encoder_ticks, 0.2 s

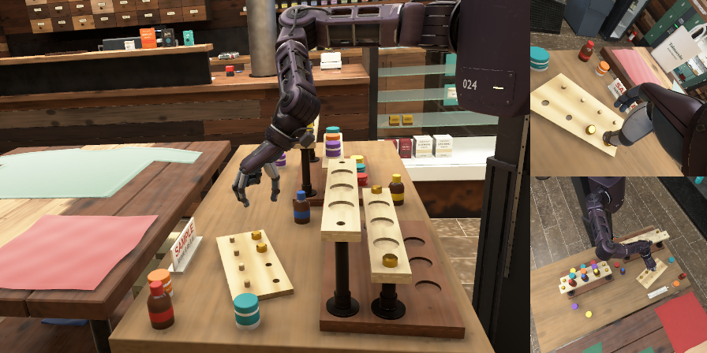R joints 98 45 -127 114 40 -62 103, 506 -182 134, -1 -1 -100, 97 -23 -1, 44, tips 12 11 105, 20 68 105, 5 68 105, -8 34 56, -18 33 50. Torso joints 724. Base. Camera 788 584 477, -34 -88 -34, -92 39 -7
3163,2565,604,3343,2501,1346,3223,44,12,11,105,20,68,105,5,68,105,-8,34,56,-18,33,50,724,0,0,2048

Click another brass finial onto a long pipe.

3074,2551,612,3287,2420,1378,3253,44,12,11,105,20,68,105,6,67,105,-9,34,56,-18,33,50,724,0,0,2048
